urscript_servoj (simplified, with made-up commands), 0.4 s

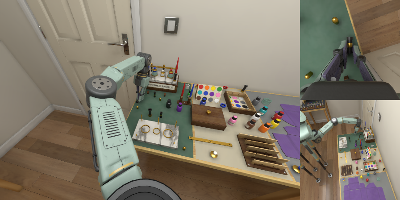R joints -25 101 104 60 75 99 6, 832 -8 24, -21 17 -96, 63 78 0, 13. Torso joints 571. Base. Camera 239 -9 547, 73 -8 -68, -11 -99 0
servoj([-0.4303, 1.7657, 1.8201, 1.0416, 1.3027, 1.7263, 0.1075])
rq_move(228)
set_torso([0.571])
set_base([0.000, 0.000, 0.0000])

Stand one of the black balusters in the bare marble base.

servoj([-0.4814, 1.8487, 1.7617, 1.1122, 1.2613, 1.7678, 0.0998])
rq_move(254)
set_base([0.000, 0.000, 0.0003])
